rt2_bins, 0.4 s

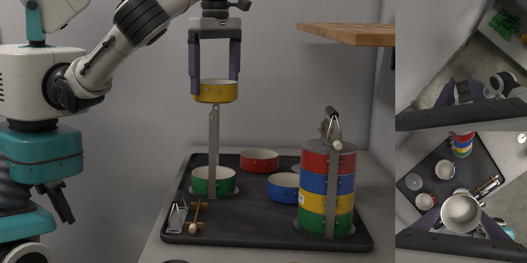R 307 -430 1091, 0 -1 -100, -100 9 0, 111. L 211 158 589, 29 -21 -93, -6 -98 21, 40. Base. Camera -541 -1242 1265, 68 70 -24, 72 -70 0

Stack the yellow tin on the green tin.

0 128 128 101 128 128 128 54 128 128 128 128 128 128 176 128 128 128
